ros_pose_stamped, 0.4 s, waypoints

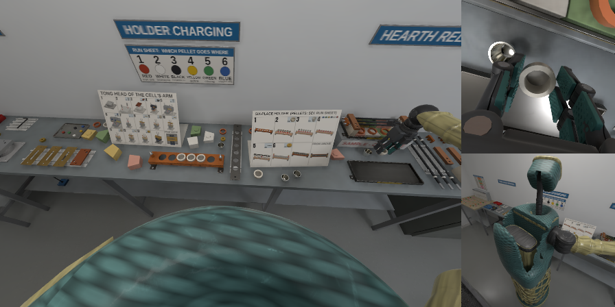R 844 -650 922, -2 -1 -100, 19 -98 0, 45. Base. Camera 122 15 1638, 57 14 -81, 23 -97 0
pose: {position: {x: 0.8438, y: -0.6503, z: 0.9217}, orientation: {x: 0.995, y: 0.097, z: -0.008, w: 0.002}}
gripper: {position: 0.0445}
base: {forward: 0.0000, left: 0.0000, turn_left: 0.000}

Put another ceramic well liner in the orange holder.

pose: {position: {x: 0.8118, y: -0.6077, z: 0.9649}, orientation: {x: 0.989, y: 0.149, z: -0.010, w: 0.000}}
gripper: {position: 0.0398}
base: {forward: 0.0001, left: 0.0000, turn_left: 0.000}
